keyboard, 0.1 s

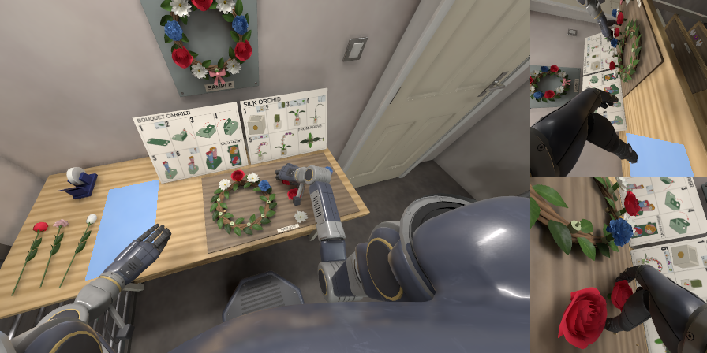R 107 680 449, 19 93 32, -87 0 50, 75, tips 15 2 125, 24 92 126, 7 92 126, -10 40 66, -22 39 60. L -356 575 135, -40 73 56, -75 9 -66, 96, tips 15 12 123, 21 -106 124, 4 -106 125, -13 -107 122, -28 -104 102. Base. Head -15 55. Camera 709, 0 82 57, 100 0 0

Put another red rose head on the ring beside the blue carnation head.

R> x21 thumb 0 1 0 index 0 -1 0 middle 0 -2 0
